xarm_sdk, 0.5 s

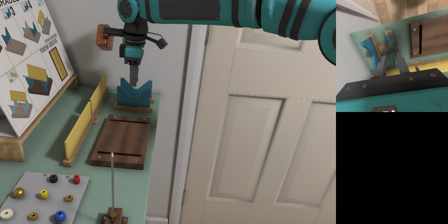R 656 -529 909, 0 0 -100, 10 99 0, 28. Camera 645 333 1283, -11 -87 -49, -99 8 8
arm.set_servo_cartesian([656.0, -529.1, 908.7, -180.0, 0.3, 174.1])
arm.set_gripper_position(217)

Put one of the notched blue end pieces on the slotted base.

arm.set_servo_cartesian([656.0, -529.2, 851.6, -180.1, 0.2, 173.6])
